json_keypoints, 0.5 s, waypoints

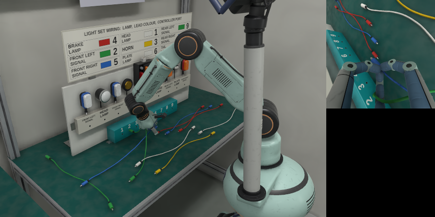R 464 25 71, 9 -59 -80, -6 80 -60, 2, tips 0 -8 129, 9 2 133, -9 3 133. Base. Camera -292 937 774, 54 -71 -44, -79 -62 2
{"arm": {"points": [453.6, 96.3, 166.6, 464.7, 16.2, 77.3, 463.5, 33.8, 64.1], "thumb": [0.0, -8.4, 129.3], "index": [8.7, 2.4, 133.3], "middle": [-9.3, 2.9, 133.1]}, "base": [0.0, 0.0, 0.000]}

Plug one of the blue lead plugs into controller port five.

{"arm": {"points": [425.5, 62.3, 169.9, 478.0, -13.9, 92.9, 468.6, -3.4, 78.7], "thumb": [0.0, -7.1, 129.1], "index": [-2.6, -1.6, 125.4], "middle": [2.2, -1.2, 125.2]}}
